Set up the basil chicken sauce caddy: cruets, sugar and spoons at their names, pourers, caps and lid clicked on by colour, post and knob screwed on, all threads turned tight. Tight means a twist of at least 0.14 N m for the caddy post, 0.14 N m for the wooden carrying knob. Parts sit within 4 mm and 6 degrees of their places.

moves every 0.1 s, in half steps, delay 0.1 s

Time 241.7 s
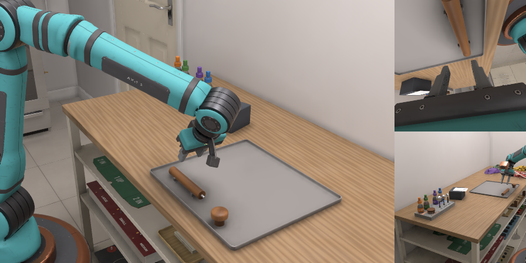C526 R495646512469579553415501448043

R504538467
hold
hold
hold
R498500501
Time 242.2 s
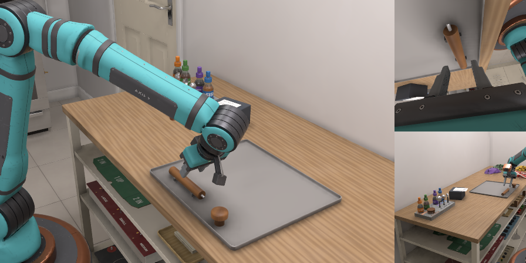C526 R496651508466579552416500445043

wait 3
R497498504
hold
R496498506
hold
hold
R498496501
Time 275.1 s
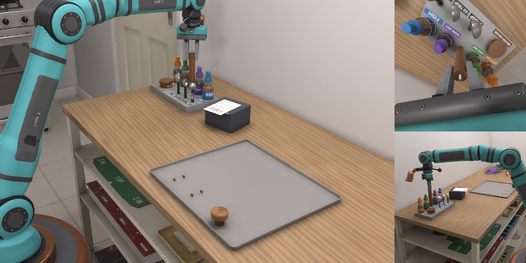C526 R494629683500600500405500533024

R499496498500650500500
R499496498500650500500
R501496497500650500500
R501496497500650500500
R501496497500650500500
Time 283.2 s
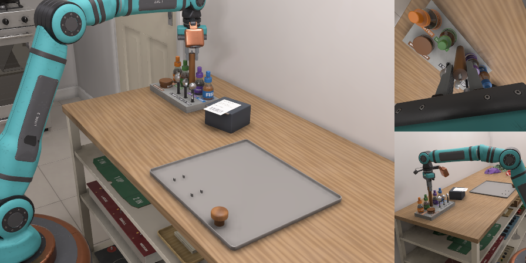C526 R494629683500600500600500498024

R501496497500540500500
R499496498500528500500
hold
hold
hold
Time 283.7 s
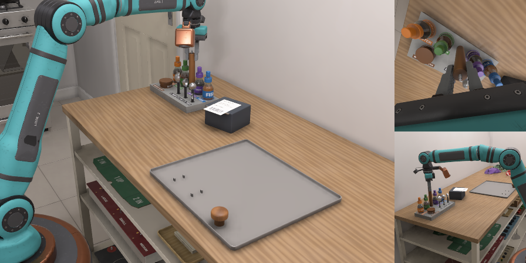C526 R494629683500600500598500478024

R499496498502504499500
hold
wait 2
R501496497500502500513
hold
hold
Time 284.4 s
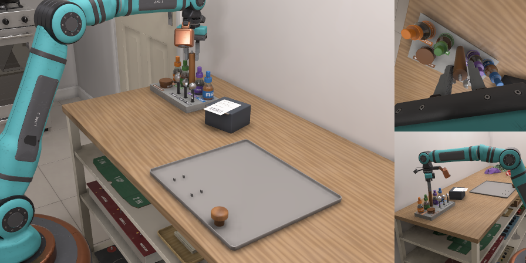C526 R494629683500600500597500477037

hold
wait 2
R498476496
R499456494
R500440473500496500500
R502440445500492500500
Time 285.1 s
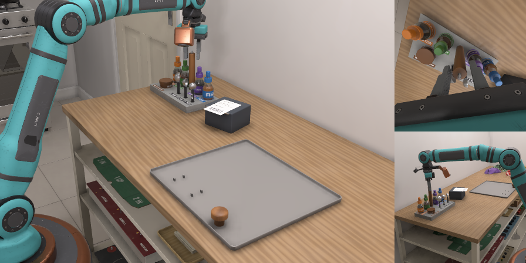C526 R495626683500600500597500476037

R507456402500484500500
R510476365502476499500
R515496338500470500500
R515508325500464500500
R515516320500460500500
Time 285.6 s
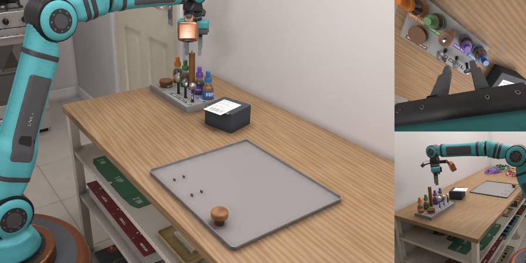C526 R496620663500600500599500489037

R515518316499456498523
R514518314499454498500
R514518314499452498500
R515520316499448498500
R515520316497446499500
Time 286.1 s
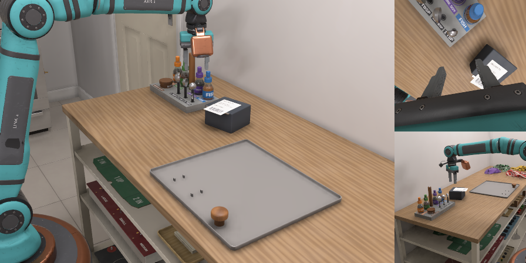C526 R499624629500600501598500518060

R515520316497444499500
R515520316497444499500
R514520314499442498500
R517520315499442498500
R517518315499440498500
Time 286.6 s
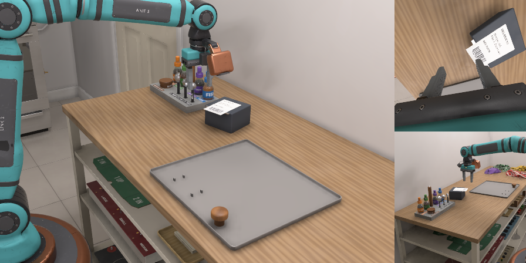C526 R502628594500600501585500553060

R517520315497440499500
R517520315497440499500
R515518316497440499500
R515520316497442499500
R515520316500442500500
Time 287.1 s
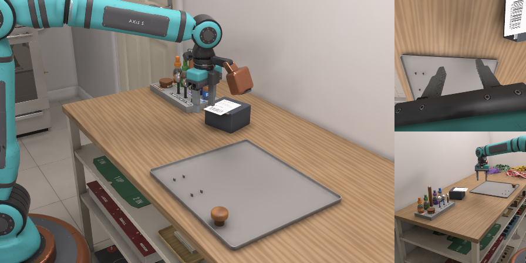C526 R505632560500600500558500581060

R517520315500444500500
R517520315500446500500
R517520315497448499500
R515520316497448499500
R515520316497450499500
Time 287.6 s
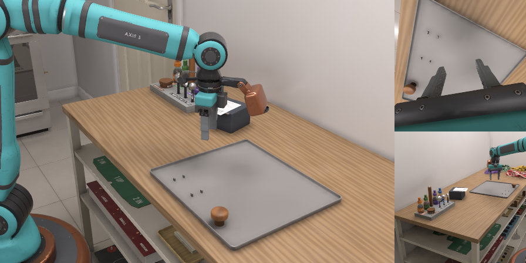C526 R508637526500600501526499597060

R516520318497454499500
R518520317497458499500
R517522319497460499500
R516528326499464498500
R512538342499470498500
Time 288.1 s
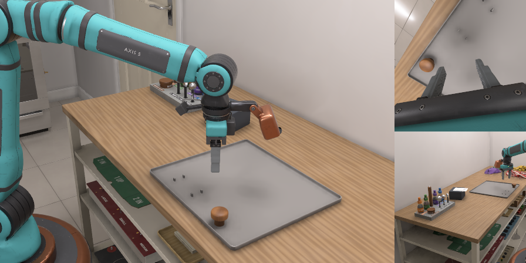C526 R511641491500600500497499600060

R511546378500478500500
R506550419498486501500
R502538459
R500522482
hold
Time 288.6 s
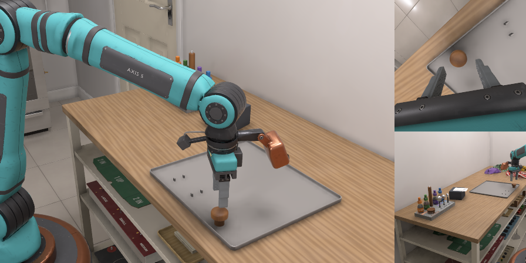C526 R513649472500600501485499599060

hold
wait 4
R497498504
hold
hold
R497496504
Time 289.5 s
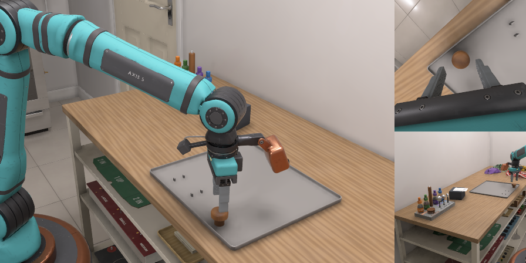C526 R513650472500600500484500599060

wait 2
R499512503
R499530503
R499546503
R499552503
R498548501
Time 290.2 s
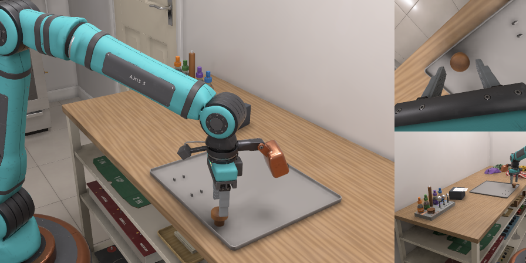C526 R513656472500600500484500599060

R498542501
R498528501
hold
hold
hold
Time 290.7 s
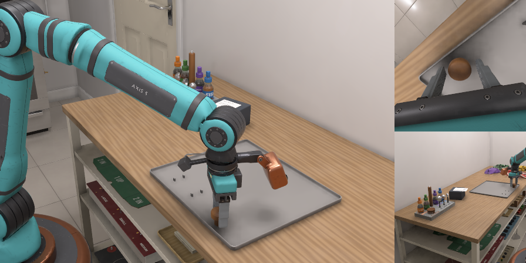C526 R513662472500600500484500599060

R498498501500500500470
hold
hold
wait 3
R497476504499498498500
R496456511499494498500
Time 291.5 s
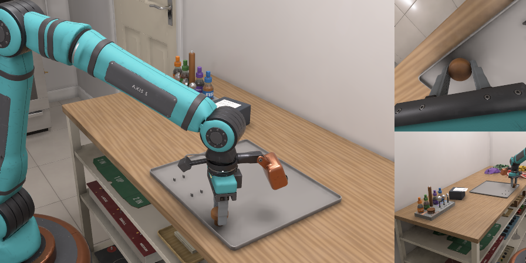C526 R513662472500600500484500599040

R494436541499486498500
R490428579500476500500
R487430621500464500500
R483436649500452500500
R481446666500442500500
